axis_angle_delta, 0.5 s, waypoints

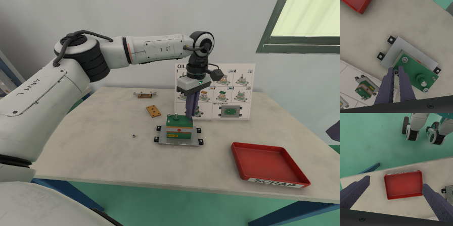R 400 -259 273, 0 1 -100, 0 100 1, 128. L 532 106 124, 0 0 -100, -88 48 0, 12. Base. Head 24 38. Camera 149 34 429, 72 32 -62, 40 -92 0

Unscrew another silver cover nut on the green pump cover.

right position: 0.0 0.1 0.0; rotation: -0.92 -0.39 0.01 0.5
left position: 0.0 0.1 0.0; rotation: 0.00 0.00 1.00 65.4; gripper: 0.0
base: 0.0 0.0 0.0
head: -0.1 -0.1
